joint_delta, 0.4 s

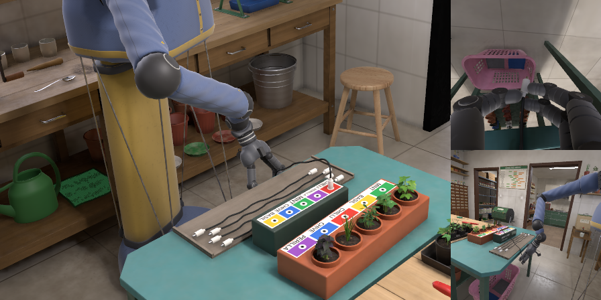R joints 73 43 -124 120 -38 -59 76, 586 -205 708, 47 -2 -88, 27 96 12, 5, tips 0 -18 159, 15 12 161, -15 6 160. Torso joints 795. Base. Camera 1501 -1843 1878, -49 73 -47, 85 52 -7

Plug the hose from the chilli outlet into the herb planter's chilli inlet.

R500500500500500500500495t500508497i500494497m500497498 B500500500
